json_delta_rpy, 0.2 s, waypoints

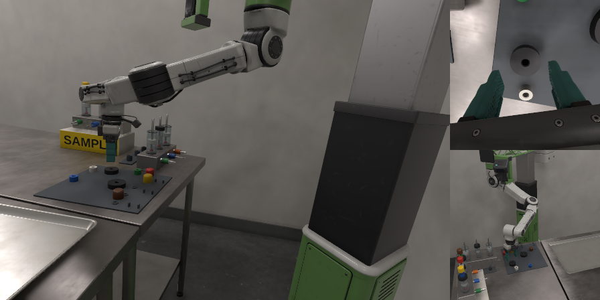R 649 382 73, 0 0 -100, -96 27 0, 61. Base. Camera -314 545 373, 79 -56 -24, -55 -83 12

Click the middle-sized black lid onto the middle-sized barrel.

{"arm": {"position": {"x": 0.1, "y": 0.2, "z": -11.6}}, "base": {"forward": -0.1, "left": 0.0, "turn_left": 0.0}}
